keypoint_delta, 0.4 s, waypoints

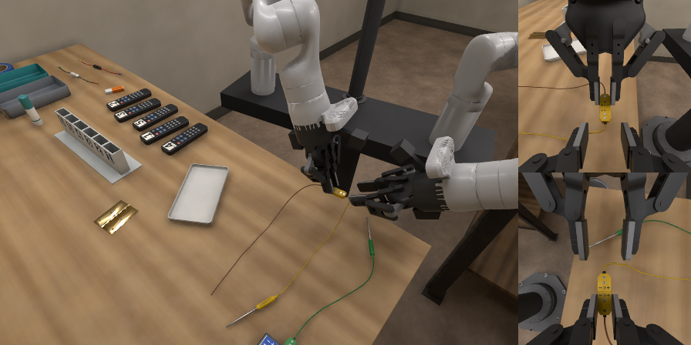R 140 457 448, 32 92 -22, -57 0 -82, 15. L 203 450 404, -67 58 46, 56 0 83, 36. Camera 552, -1 70 72, 100 1 0

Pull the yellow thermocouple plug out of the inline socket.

R500501500492499488509499513 L477513518499503497501503497
